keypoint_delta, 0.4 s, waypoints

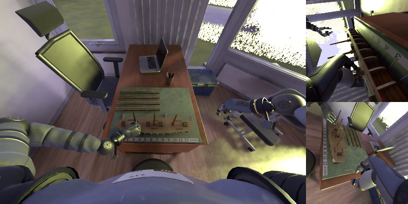R 368 484 249, 0 100 0, -76 0 65, 10, tips 15 29 125, 15 64 126, 6 43 74, -10 40 66, -22 39 60. L -110 611 261, 1 51 86, -100 1 0, 4, tips 15 -33 124, 16 -60 126, 7 -44 66, -10 -42 59, -22 -40 53. Base. Head 0 54. Camera 737, 0 82 58, 100 0 0

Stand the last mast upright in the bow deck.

R500500500t500499500i500500500m500500500r500500499l500500500 L500497495492501501509501501t500506500i499493500m500500501r500500502l500500501 B500500500
